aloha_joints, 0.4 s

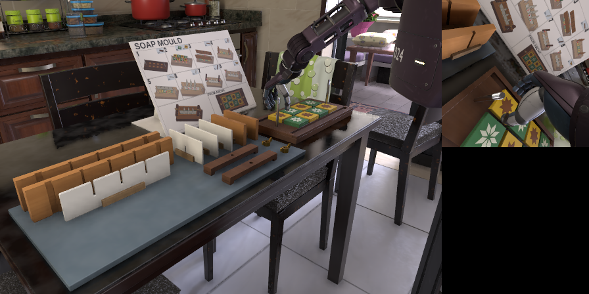R joints 80 112 -120 107 40 -39 62, 220 -562 831, -21 -7 -98, 77 -63 -12, 50, tips 13 8 104, 18 69 105, 3 70 105, -10 70 102, -23 70 93. Torso joints 671. Base. Camera 349 471 1166, 4 -91 -42, -100 -4 -1
[1.397, 1.961, -2.090, 1.868, 0.690, -0.676, 1.081, 0.62, 0.013, 0.008, 0.104, 0.018, 0.069, 0.105, 0.003, 0.070, 0.105, -0.010, 0.070, 0.102, -0.023, 0.070, 0.093, 0.671, 0.000, 0.000, 0.000]

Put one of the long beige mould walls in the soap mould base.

[1.452, 1.852, -1.934, 1.915, 0.838, -0.869, 1.053, 0.39, 0.013, 0.016, 0.104, 0.018, 0.061, 0.105, 0.003, 0.060, 0.105, -0.010, 0.061, 0.102, -0.023, 0.063, 0.091, 0.673, 0.000, 0.000, 0.000]
